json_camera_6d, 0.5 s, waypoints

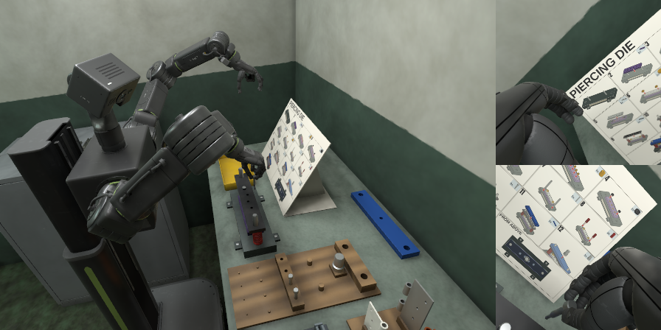R 19 34 897, 9 84 54, 98 -18 12, 4, tips 12 30 104, 20 48 105, 5 46 105, -8 35 47, -18 35 43. L 8 -296 1099, 9 84 54, -98 18 -12, 65, tips 13 0 104, 20 -78 105, 5 -78 105, -8 -34 56, -18 -33 50. Base. Camera 680, -9 -84 -54
{"right": {"position": [0.019, 0.034, 0.897], "rotation": [-0.195, -0.518, 0.833, 0.977, -0.180, 0.116], "gripper": 0.004, "thumb": [0.012, 0.030, 0.104], "index": [0.020, 0.048, 0.105], "middle": [0.005, 0.046, 0.105], "ring": [-0.008, 0.035, 0.047], "little": [-0.018, 0.035, 0.043]}, "left": {"position": [0.008, -0.296, 1.099], "rotation": [0.192, 0.516, -0.835, -0.978, 0.176, -0.115], "gripper": 0.065, "thumb": [0.013, 0.000, 0.104], "index": [0.020, -0.078, 0.105], "middle": [0.005, -0.078, 0.105], "ring": [-0.008, -0.034, 0.056], "little": [-0.018, -0.033, 0.050]}, "base": [0.000, 0.000, 0.000]}

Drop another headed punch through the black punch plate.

{"right": {"position": [-0.007, 0.045, 0.899], "rotation": [-0.193, -0.502, 0.843, 0.976, -0.190, 0.110], "gripper": 0.000, "thumb": [0.013, 0.041, 0.101], "index": [0.019, 0.042, 0.103], "middle": [0.005, 0.041, 0.102], "ring": [-0.008, 0.035, 0.047], "little": [-0.018, 0.034, 0.043]}, "left": {"position": [0.008, -0.296, 1.099], "rotation": [0.192, 0.517, -0.835, -0.978, 0.176, -0.116], "gripper": 0.065, "thumb": [0.013, 0.000, 0.104], "index": [0.020, -0.079, 0.105], "middle": [0.005, -0.078, 0.105], "ring": [-0.009, -0.034, 0.055], "little": [-0.017, -0.033, 0.049]}, "base": [0.000, 0.000, 0.001]}
